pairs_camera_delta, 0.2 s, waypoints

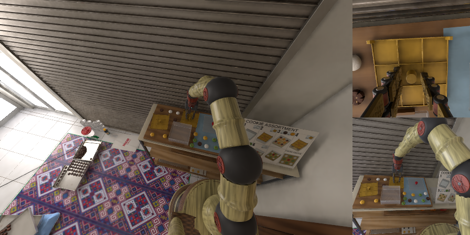R 116 -8 1076, 1 57 82, 96 23 -17, 34. Base. Camera 945, -1 -56 -83

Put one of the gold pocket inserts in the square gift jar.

position x=+0 y=+6 z=+8 rotation rx=+0.1 ry=+0.0 rz=+0.0 | base forward=+0 left=+0 turn_left=+0.0
